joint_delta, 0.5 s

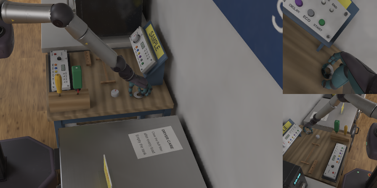R joints 27 84 16 57 -9 5 -17, 721 -173 16, 0 0 -100, 100 -6 0, 64, tips 15 7 124, 24 86 125, 6 86 125, -10 41 66, -22 39 60. Torso joints 884. Base. Camera 297 -1507 1209, 24 72 -65, 96 -27 5

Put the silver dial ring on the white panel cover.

R500503500498500500499489t500506500i500493500m500493500r500500500l500500500 B500500500
